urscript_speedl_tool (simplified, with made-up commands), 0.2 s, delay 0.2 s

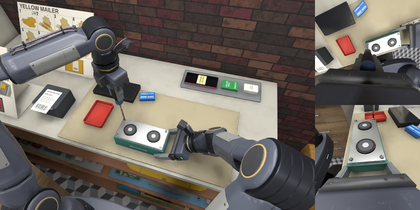R -13 716 373, -77 58 26, 32 0 95, 90. L -155 521 456, 0 100 0, 72 0 -69, 29. Base. Camera 1542, -3 79 61, 100 4 0

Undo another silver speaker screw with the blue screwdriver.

right: speedl(in_tool([0.000, 0.000, 0.000, 0.00, 0.00, 0.00]), a=5)
right: rq_move(70)
left: speedl(in_tool([-0.004, 0.004, 0.000, -0.01, -0.01, -1.97]), a=5)
left: rq_move(254)
set_base([0.000, 0.000, 0.00])
